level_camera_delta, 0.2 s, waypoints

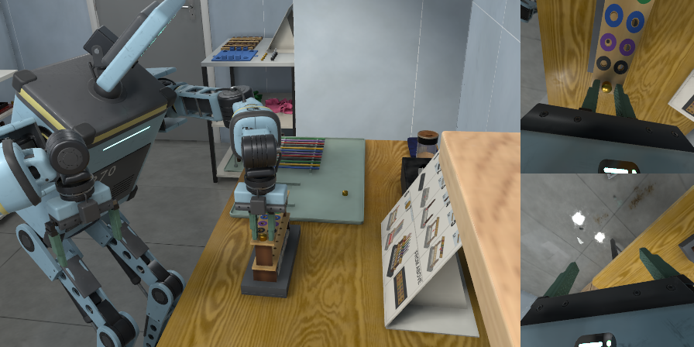R -371 571 853, 0 100 0, 71 0 70, 110. L -26 645 985, 0 100 0, 98 0 -18, 27. Base. Camera 804, -2 45 90, 100 5 0

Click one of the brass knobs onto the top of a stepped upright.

R500500500 L500500500500500500507 B500500500
